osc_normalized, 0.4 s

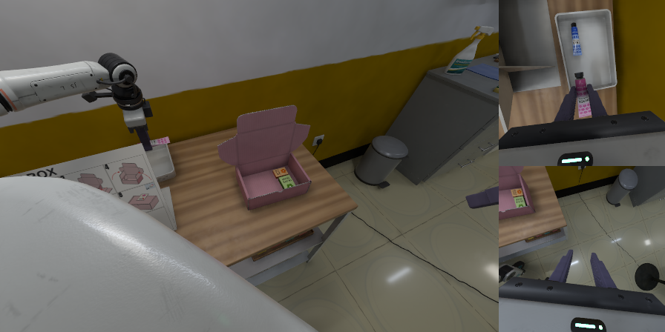R 530 -248 1054, 34 6 -94, 44 -89 10, 44. L 373 602 919, 0 20 -98, 55 82 17, 27. Base. Head 32 49. Camera 137 41 1362, 56 35 -75, 52 -85 0

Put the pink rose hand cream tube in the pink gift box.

[0.000, 0.000, 0.000, 0.000, 0.000, 0.000, 0.31, 0.075, -0.563, 0.042, 0.022, -0.018, -0.041, 0.65, 0.000, 0.000, 0.000, 0.000, 0.000]
